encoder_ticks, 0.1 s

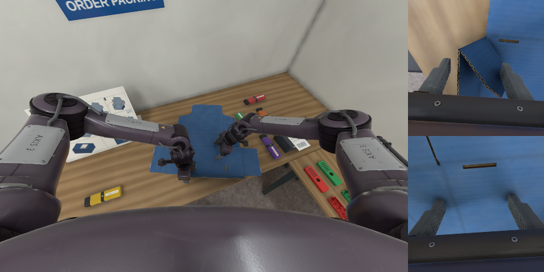R joints 69 26 -114 69 -34 11 47, 501 -69 18, 1 43 -90, -100 2 0, 89. L joints 77 24 -118 102 -60 -18 75, 355 80 65, 0 0 -100, 100 -3 0, 70. Torso joints 760. Base. Head 0 57. Camera 124 0 757, 54 0 -84, 0 -100 0
2835,2344,745,2836,1665,2173,2583,89,2928,2318,705,3212,1369,1840,2900,70,760,0,0,2048,2049,2701

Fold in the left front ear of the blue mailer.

2826,2337,741,2828,1670,2171,2578,90,2928,2318,705,3211,1369,1842,2899,70,759,0,0,2048,2048,2701
